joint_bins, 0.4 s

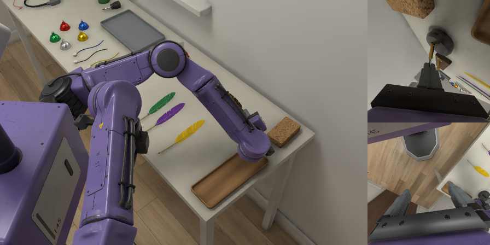R joints 121 11 100 106 84 117 -120, 288 56 303, 0 0 -100, 0 100 0, 94. L joints 110 23 29 78 39 117 -44, 559 433 82, -7 91 -40, -81 -28 -51, 3. Torso joints 646. Camera 474 -368 965, -10 65 -76, 99 10 -4

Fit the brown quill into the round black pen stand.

128 128 128 128 128 128 128 255 125 127 129 124 128 127 128 0 128
